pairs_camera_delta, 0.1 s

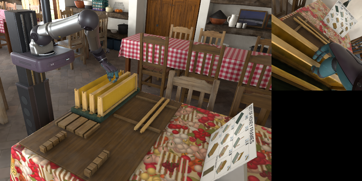R -160 -71 1424, -2 89 45, 88 23 -41, 19, tips 14 30 124, 24 64 125, 6 64 125, -10 43 56, -22 42 51. Base. Camera 1526, 5 -89 -45

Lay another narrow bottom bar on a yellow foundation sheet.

position x=+21 y=-7 z=-26 rotation rx=+0.0 ry=+0.0 rz=+0.1 grip=+2 thumb thumb_x=+0 thumb_y=-1 thumb_z=+0 index index_x=+0 index_y=+1 index_z=+0 middle middle_x=+0 middle_y=+1 middle_z=+0 ring ring_x=+0 ring_y=-2 ring_z=+4 little little_x=+0 little_y=-1 little_z=+3 | base forward=+0 left=+0 turn_left=+0.0
